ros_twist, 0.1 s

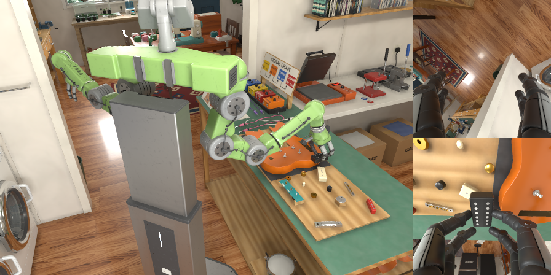R 424 -514 128, 23 -23 -95, 69 73 -1, 32, tips 18 -24 146, 18 24 146, -18 20 147, -18 -20 147. L 333 791 305, 49 23 -84, -87 19 -45, 126, tips 18 74 147, 18 -74 147, -18 -74 147, -18 74 147. Base. Camera -853 -570 966, 76 38 -52, 42 -91 -5

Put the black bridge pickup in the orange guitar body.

right_twist: {linear: {x: 0.157, y: 0.166, z: 0.000}, angular: {x: -0.02, y: -0.01, z: -0.06}}
right_gripper: {position: 0.017}
right_thumb: {thumb_x: 0.000, thumb_y: 0.000, thumb_z: 0.000}
right_index: {index_x: 0.000, index_y: 0.000, index_z: 0.000}
right_middle: {middle_x: 0.000, middle_y: 0.000, middle_z: 0.000}
right_ring: {ring_x: 0.000, ring_y: 0.000, ring_z: 0.000}
left_twist: {linear: {x: 0.000, y: 0.000, z: 0.000}, angular: {x: 0.00, y: 0.00, z: 0.00}}
left_gripper: {position: 0.126}
left_thumb: {thumb_x: 0.000, thumb_y: 0.000, thumb_z: 0.000}
left_index: {index_x: 0.000, index_y: 0.000, index_z: 0.000}
left_middle: {middle_x: 0.000, middle_y: 0.000, middle_z: 0.000}
left_ring: {ring_x: 0.000, ring_y: 0.000, ring_z: 0.000}
cmd_vel: {linear: {x: 0.000, y: 0.000}, angular: {z: 0.00}}
